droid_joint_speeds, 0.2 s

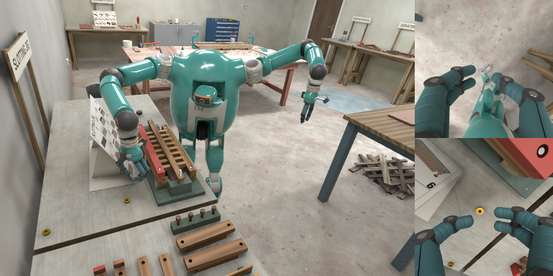R joints 85 58 -79 67 96 -80 -34, 572 -314 101, 1 2 -100, 49 87 2, 29, tips 0 -23 130, 12 22 131, -12 22 131. L joints 77 126 -73 126 -70 79 -23, 259 469 213, 0 0 -100, 76 -65 0, 25, tips 0 22 146, 12 -21 147, -12 -21 146. Torso joints 483. Base. Camera 1322 -159 721, -85 12 -51, 10 99 8

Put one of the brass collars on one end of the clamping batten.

[-0.13, -0.23, 0.00, -0.53, -0.04, 0.12, 0.06, 0.77, 0.000, 0.000, 0.000, 0.000, 0.000, 0.000, 0.000, 0.000, 0.000, 0.00, 0.00, 0.00, 0.00, 0.00, 0.00, 0.00, 0.80, 0.000, 0.000, 0.000, 0.000, 0.000, 0.000, 0.000, 0.000, 0.000, 0.000, 0.000, 0.000, 0.00]
